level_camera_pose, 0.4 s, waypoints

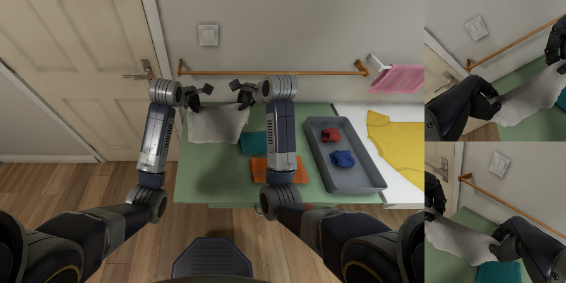R 108 469 488, -21 97 9, 0 -9 100, 2, tips 16 39 123, 21 57 125, 4 57 125, -12 50 120, -27 53 109. L -59 482 488, 21 97 9, 0 9 -100, 2, tips 15 -40 123, 21 -58 125, 4 -57 125, -13 -53 120, -27 -54 109. Base. Head 0 55. Camera 1559, 0 82 57, 100 0 0
R527617372479597509500491600002t500500500i500500500m500500500r500500500l500500500 L485621372521597509500509400002t500500500i500500500m500500500r500500500l500500500 B500500500 E500500

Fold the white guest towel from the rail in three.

R527620365479598506500494600000t502520491i499488495m500494498 L485623364521598506500507400000t502480491i499512495m500506497
